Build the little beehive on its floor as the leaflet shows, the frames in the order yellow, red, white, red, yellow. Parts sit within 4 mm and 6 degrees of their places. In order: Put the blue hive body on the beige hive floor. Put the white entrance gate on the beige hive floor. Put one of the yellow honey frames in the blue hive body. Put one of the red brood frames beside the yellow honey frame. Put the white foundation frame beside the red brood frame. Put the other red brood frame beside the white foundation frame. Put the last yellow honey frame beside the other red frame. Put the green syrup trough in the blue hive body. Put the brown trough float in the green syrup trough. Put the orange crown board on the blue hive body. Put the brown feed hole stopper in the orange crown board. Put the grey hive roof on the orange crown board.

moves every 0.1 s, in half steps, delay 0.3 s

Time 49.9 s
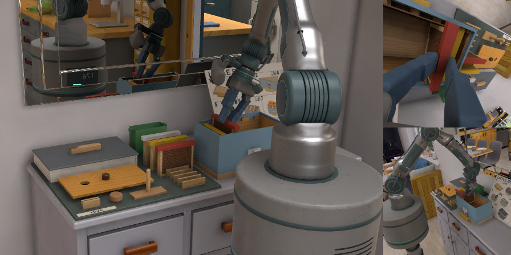C519 R531649684461589476423455455019e563520637

hold
R499496496
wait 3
R499500496500502500500
R497504497499502498500
R499510496
R499514498
R499516498
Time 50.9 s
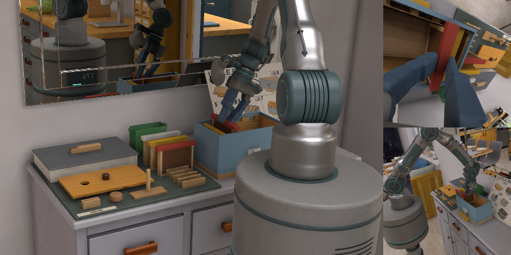C519 R530649684461589476423455456019e563520637

R499518498
R499516496
R499514496
hold
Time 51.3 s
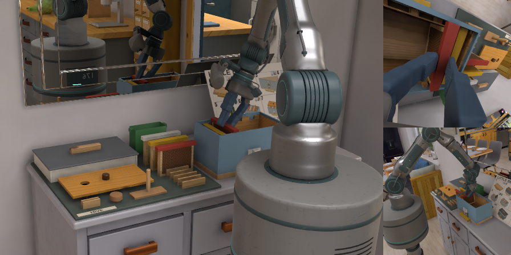C519 R530652684462589476422455456019e563522639

hold
hold
hold
hold
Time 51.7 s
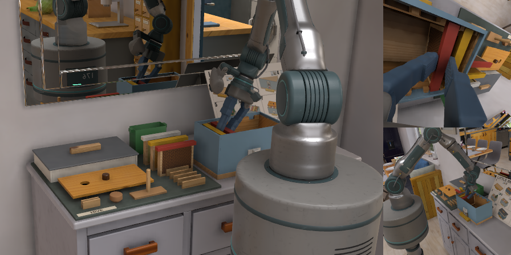C519 R530655684462589476422455456019e563523640

R499500496500500500510
R499500496500500500508
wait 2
R499492496
R499478496
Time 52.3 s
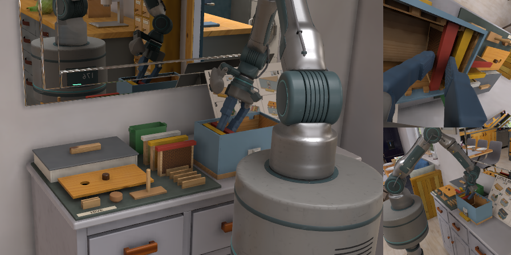C519 R530655684462589476422455456027e563523640

R497456497502498499500
R495434497500496500500
R487436498500486500500
R473460500500474500500
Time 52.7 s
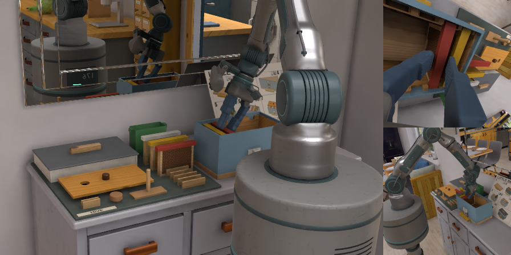C519 R530649684462589476423455455027e563521638

R460484500500464500500
R456494499498460501500
R459496496498460501500
R461496495501462502500
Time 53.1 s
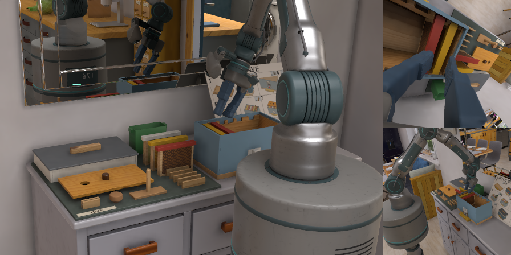C519 R525642684467590471431455443027e559519636

R461496495501462502500
R460496498500462500500
R460498500500462500500
R460498500500460500500
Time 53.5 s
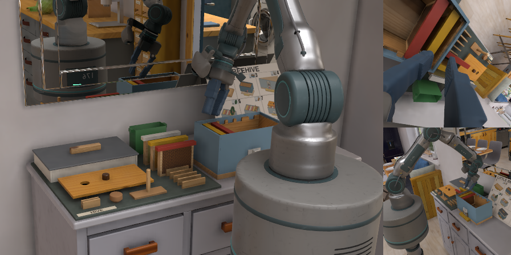C519 R517642684475589462450455426027e552523638

R461498497500460500500
R461498497500462500500
R462498499500462500500
R463498501500462500500
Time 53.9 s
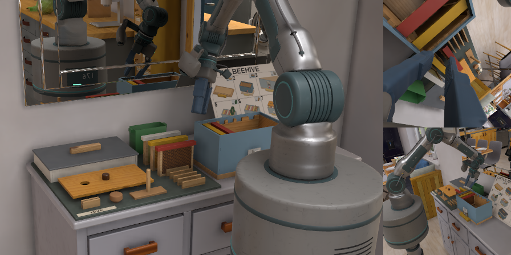C519 R509642685488589456473455415027e544528640

R460502500498462501500
R460504500498462501500
R463506501500462500500
R463508501501462502500
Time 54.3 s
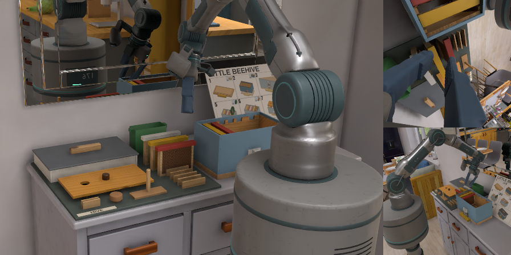C519 R501642685500589454497454411027e536534642

R463512501501462502500
R463518501500462500500
R463528501500462500500
R465540500500462500500
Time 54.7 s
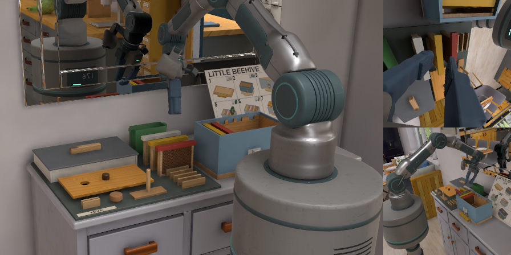C519 R493644686512589455522454414027e527542642

R473548500500470500500
R485546500500484500500
R496532499502494499500
hold
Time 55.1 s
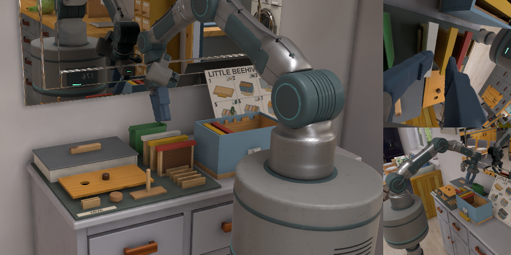C519 R485654687524588459544453424027e519552643

R501500498501500502500
hold
hold
R502514501
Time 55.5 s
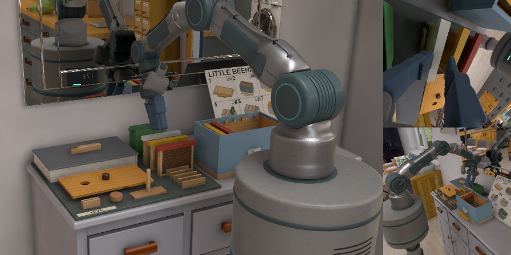C519 R484657687524588460545453424027e517555644

R502530501
R504532499
R504522499502500501500
R503510497
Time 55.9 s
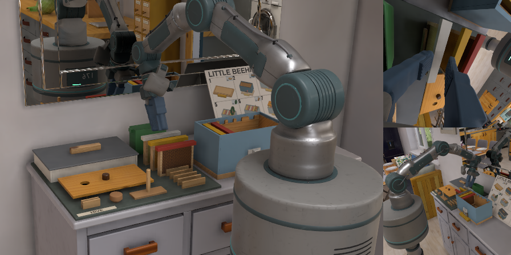C519 R484660687524588460545453424027e517557644

R501502498
R499498498500500500500
R502496499500500500486
hold
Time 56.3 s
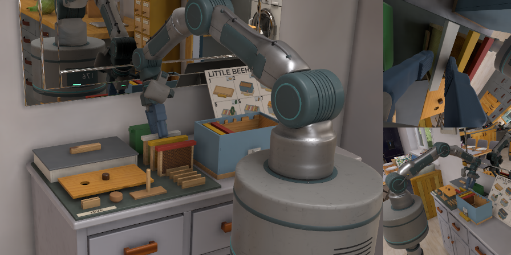C519 R485663687524589461546454424027e517558645

hold
R501498498
R501496498
R501482498500500500491
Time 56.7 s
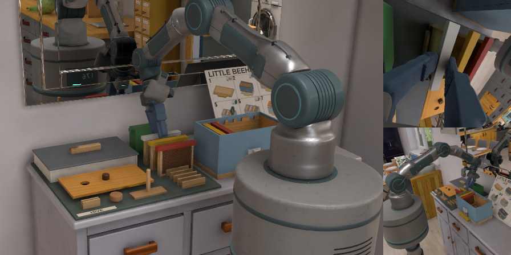C519 R485663687524589461546454424019e517558645

R501464498
R502440499
R500422500
R502412499
R501416498
